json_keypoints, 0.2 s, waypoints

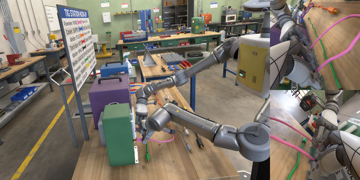R 723 22 58, 26 36 -90, 1 92 38, 0, tips 18 41 122, 19 62 122, 7 48 68, -11 46 61. L 721 115 58, 41 -10 -91, 1 99 -10, 0, tips 18 -40 122, 20 -60 122, 7 -48 68, -11 -46 60. Base. Camera 753 936 650, -2 -93 -36, -99 6 -9
{"right": {"points": [692.2, -21.8, 165.4, 722.9, 12.6, 54.1, 723.2, 31.1, 61.7], "thumb": [18.1, 40.8, 121.6], "index": [19.4, 61.8, 122.2], "middle": [7.2, 48.4, 68.2], "ring": [-10.9, 45.9, 60.5]}, "left": {"points": [672.6, 126.7, 166.8, 721.3, 125.0, 56.7, 721.2, 105.1, 58.8], "thumb": [17.9, -39.7, 122.3], "index": [19.5, -59.9, 122.0], "middle": [6.7, -48.1, 67.7], "ring": [-10.9, -46.3, 60.4]}, "base": [0.0, 0.0, 0.000]}

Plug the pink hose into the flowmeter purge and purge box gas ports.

{"right": {"points": [691.9, -21.4, 165.3, 722.6, 13.0, 54.1, 722.9, 31.5, 61.7], "thumb": [20.1, 57.8, 114.6], "index": [22.5, 46.8, 114.2], "middle": [7.2, 48.0, 68.4], "ring": [-10.8, 45.5, 61.0]}, "left": {"points": [673.1, 126.7, 166.9, 722.0, 125.0, 56.9, 721.9, 105.1, 58.9], "thumb": [18.9, -54.7, 116.3], "index": [21.5, -47.9, 117.0], "middle": [6.7, -47.7, 67.9], "ring": [-10.9, -45.8, 60.8]}, "base": [0.1, 0.2, 0.000]}
